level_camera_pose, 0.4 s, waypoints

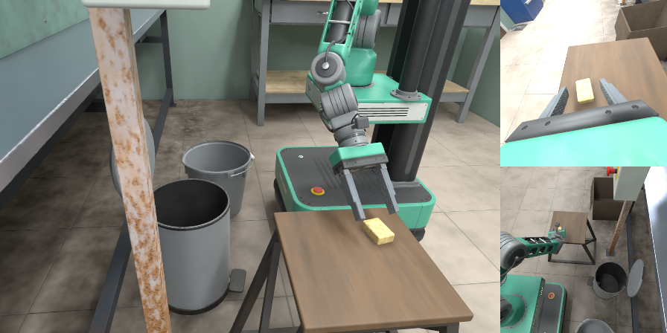R 278 440 589, 24 65 -72, -95 0 -32, 72. Camera 945, 2 50 87, 100 -3 0
R569610397524565428405500468072

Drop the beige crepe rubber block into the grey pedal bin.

R571617394524564427405500468072
